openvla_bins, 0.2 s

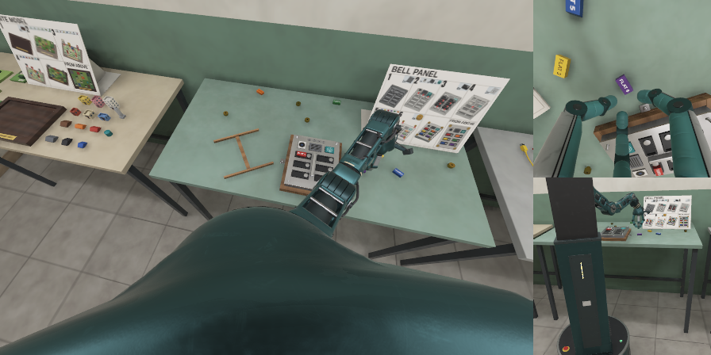R 394 -73 771, -1 47 88, -89 39 -22, 30, tips 0 -18 152, 30 17 153, -16 9 153. Base. Head -7 62. Camera 1571, 0 -47 -88

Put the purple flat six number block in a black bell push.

130 134 138 128 128 128 53 128 128 128 128 128 128 128 128 128 128 128 128 128 128
